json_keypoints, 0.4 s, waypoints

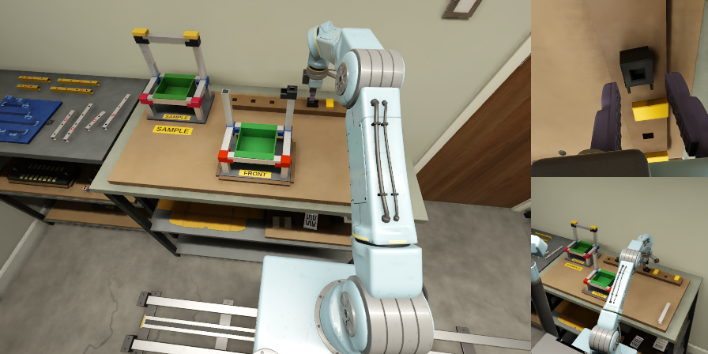R 728 101 96, 0 0 -100, 100 0 0, 35. Base. Camera 10 192 658, 54 6 -84, 10 -99 0
{"arm": {"points": [727.5, 100.4, 216.4, 700.1, 100.6, 96.3, 755.1, 100.7, 96.4]}, "base": [0.0, 0.0, 0.000]}

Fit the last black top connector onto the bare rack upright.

{"arm": {"points": [730.7, 100.2, 186.2, 703.5, 100.3, 66.1, 758.5, 100.5, 66.3]}}
